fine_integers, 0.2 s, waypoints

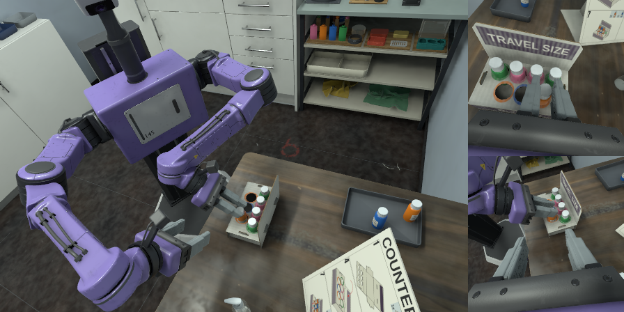R 590 -128 207, -31 70 -64, 91 41 0, 60. L 546 12 96, 67 43 -61, 54 -84 0, 21. Base. Camera 943 -143 777, -61 28 -74, 57 81 -17
58979,-12850,20666,-12685,-19693,-5969,6027,54552,1191,9619,-25127,-7315,-12303,2079,0,0,0

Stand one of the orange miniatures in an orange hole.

58968,-12845,20675,-12685,-19694,-5968,6027,54565,1183,8579,-25136,-7312,-12298,0,-2,-1,1
